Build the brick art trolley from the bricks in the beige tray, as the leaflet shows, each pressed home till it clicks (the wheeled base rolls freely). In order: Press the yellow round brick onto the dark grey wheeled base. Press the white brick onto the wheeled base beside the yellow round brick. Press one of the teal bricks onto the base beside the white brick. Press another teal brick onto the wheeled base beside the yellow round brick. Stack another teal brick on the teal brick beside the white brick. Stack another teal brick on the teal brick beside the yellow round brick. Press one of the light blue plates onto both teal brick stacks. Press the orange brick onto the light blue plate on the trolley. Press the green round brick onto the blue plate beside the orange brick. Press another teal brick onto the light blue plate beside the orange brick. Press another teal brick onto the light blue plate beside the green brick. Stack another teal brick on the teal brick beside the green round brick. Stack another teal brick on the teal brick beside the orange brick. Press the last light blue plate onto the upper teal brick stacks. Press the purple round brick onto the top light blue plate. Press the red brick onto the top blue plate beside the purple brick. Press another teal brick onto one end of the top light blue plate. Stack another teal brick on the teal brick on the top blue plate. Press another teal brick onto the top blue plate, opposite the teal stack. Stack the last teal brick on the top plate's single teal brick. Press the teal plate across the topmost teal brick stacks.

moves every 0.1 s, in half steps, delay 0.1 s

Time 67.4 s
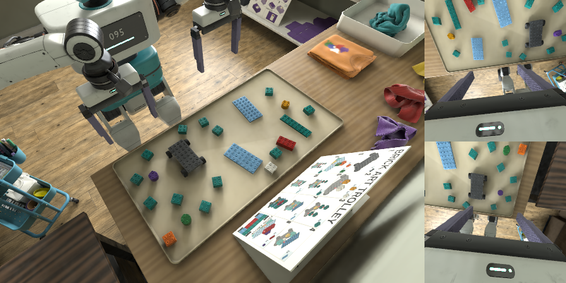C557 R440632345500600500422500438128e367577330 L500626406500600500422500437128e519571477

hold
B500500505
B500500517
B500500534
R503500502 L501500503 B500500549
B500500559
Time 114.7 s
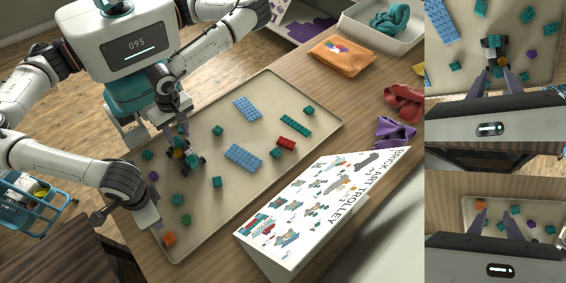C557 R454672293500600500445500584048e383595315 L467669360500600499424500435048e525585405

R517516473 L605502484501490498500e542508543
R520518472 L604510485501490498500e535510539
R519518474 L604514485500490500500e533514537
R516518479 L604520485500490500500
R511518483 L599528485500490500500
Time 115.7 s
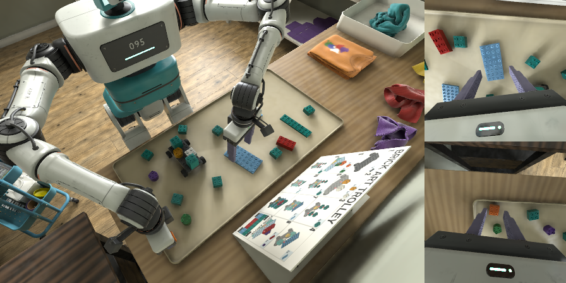C557 R461681283500600500445500584048e394602316 L519679352500600500437500422080e541596422

L503514499
hold
L498500499498500499500
hold
hold
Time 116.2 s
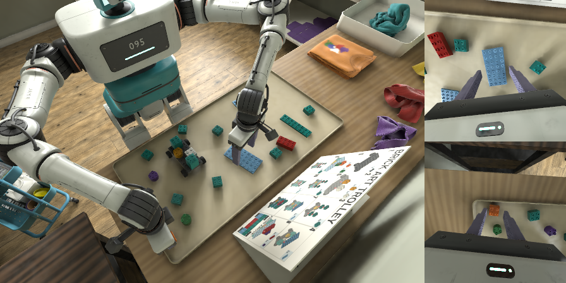C557 R461682283500600500445500584048e394602316 L521683352500600500438500422080e542598422

R502512497500498500500 L501512498e498498496
R505526496500496500500 L499524497
R504530498 L498528499
R500528500500500500460 L500526500500500500460
R500518500500500500460 L500518500500500500460
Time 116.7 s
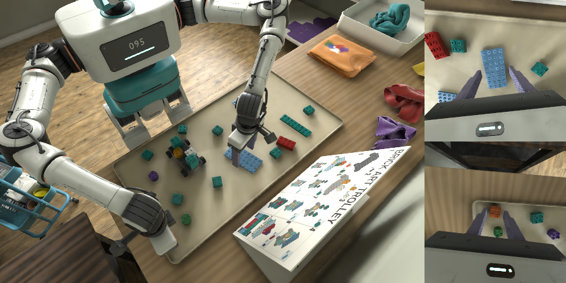C557 R461686282499600500444500583048e396605316 L521687351500600500438500422080e541599421

R500510500500500500460 L500512500500500500460
R502504501 L500504500500500500460
R500502500500500500468 L500504500500500500490
L500504500500500500490
L500504500500500500490
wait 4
L499488502
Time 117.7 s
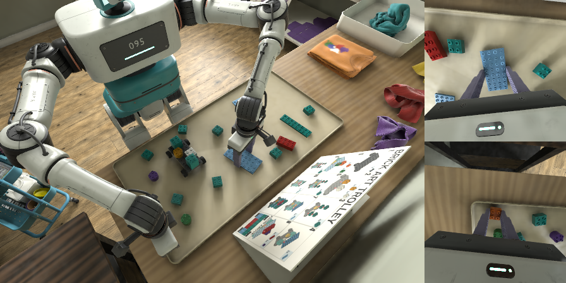C557 R461689282500600500444500583030e396606316 L521690351500600500438500422063e541600420

L493470503
L470446507500504500500
L443436511500510500500
L424438516500514500500e485458493
L411444517502514501500e480458487
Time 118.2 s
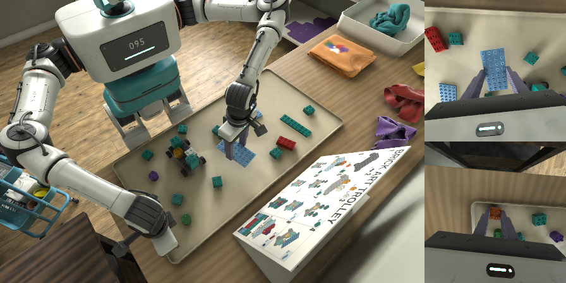C557 R461689282499600500444500583030e396606316 L512678353500600499434500425063e541595421

L407452519502512501500
L408460518502512501500
L417470516500514500500
L427480515500512500500
L440492512502510501500
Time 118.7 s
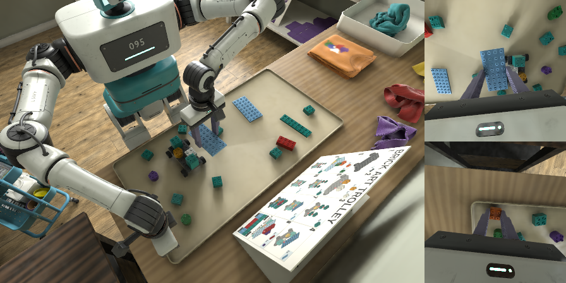C557 R461689282499600500444500583030e396606316 L488666358501600499425500434063e535586416

L457502508501508503500
L475510506
L492512502
L498510499
hold
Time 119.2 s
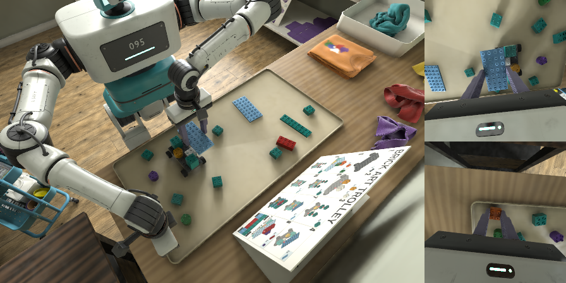C557 R461689282499600500444500583030e396606316 L479668360500600500422500437063e532586412

hold
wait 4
L494500494
L486500489e485492486
L477502483
L472504477
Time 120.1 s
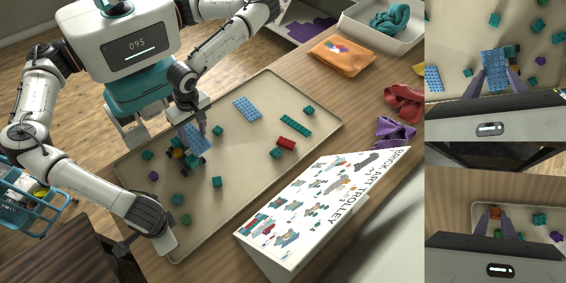C557 R461689282499600500444500583030e396606316 L478668359500600500422500437063e530586411

L468506473
L469506474
L475506480
L482506487
L491506492
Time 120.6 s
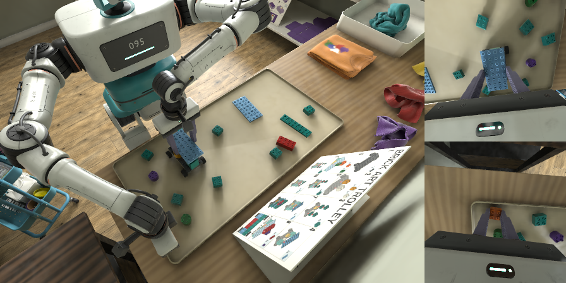C557 R461689282499600500444500583030e396606316 L470669352500600500422500437063e523587403

L498506499
L502506501
L500508500
L500518500
L500526500
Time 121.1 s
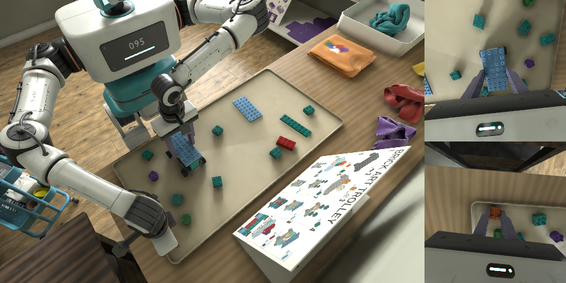C557 R461689282499600500444500583030e396606316 L469671351500600500422500437063e522588402

L499532502
L499530502
L499524502
L499518502
hold
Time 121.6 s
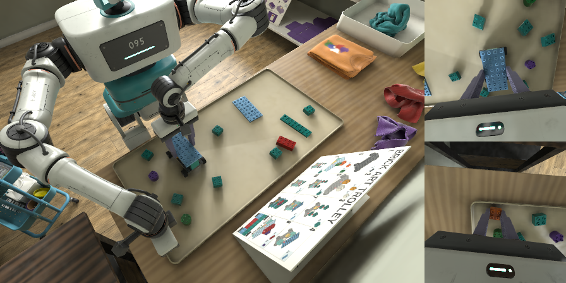C557 R461689282500600500444500583030e396606316 L469672351500600499422500437063e522589402

R501502498 L499516502
hold
hold
L499508502502500501517
L499502502
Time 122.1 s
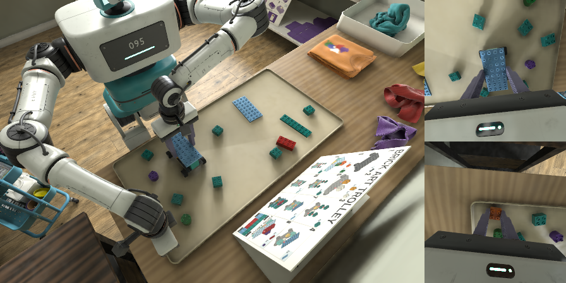C557 R461689282499600500444500583030e396606316 L469672351500600499422500437063e522589402

hold
L500500500
hold
L500500500
hold
hold
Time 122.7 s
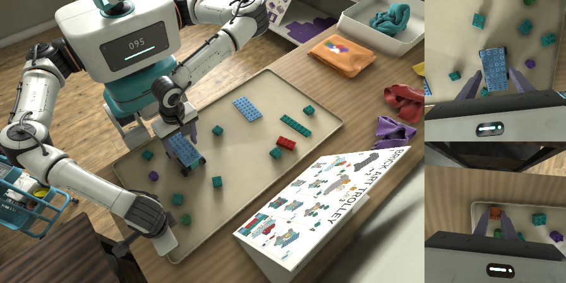C557 R461689282499600500444500583030e396606316 L469672352500600500422500437080e522589402

L500486500e498488503
R500500500 L504472500500500500468e499478509
R500488500 L522464509
R500474507 L545466519
R506458532 L571478530
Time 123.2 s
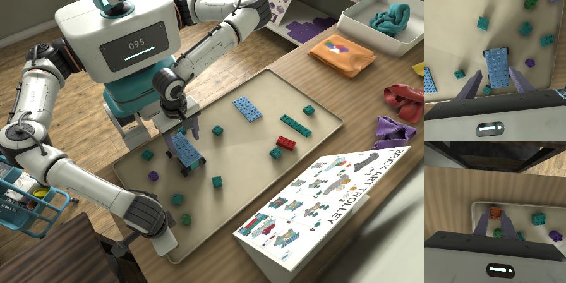C557 R461687282500600500444500583030e396606316 L472666353500600500422500437080e524585404

R509448557500498500500 L589490539
R507448578500496500500e477454502 L598498543
R507454590 L598504543e552506575
R508458595502498501500 L598508543e544508573
R510462596 L598512540e541514573
